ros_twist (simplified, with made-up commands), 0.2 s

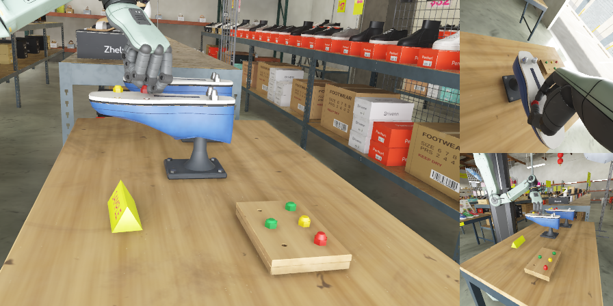R 145 414 160, -13 -5 -99, 94 31 -14, 3, tips 24 40 129, 24 71 132, 8 53 76, -14 52 67. Base. Camera 932 64 297, -77 56 -29, 57 82 6

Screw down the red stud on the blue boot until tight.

twist: {linear: {x: 0.006, y: 0.004, z: 0.004}, angular: {x: 0.00, y: 0.02, z: 1.06}}
gripper: {position: 0.004}
thumb: {thumb_x: 0.002, thumb_y: -0.022, thumb_z: 0.010}
index: {index_x: -0.005, index_y: 0.030, index_z: 0.013}
middle: {middle_x: 0.000, middle_y: 0.000, middle_z: 0.000}
ring: {ring_x: 0.000, ring_y: 0.000, ring_z: 0.000}
cmd_vel: {linear: {x: 0.000, y: 0.000}, angular: {z: 0.00}}
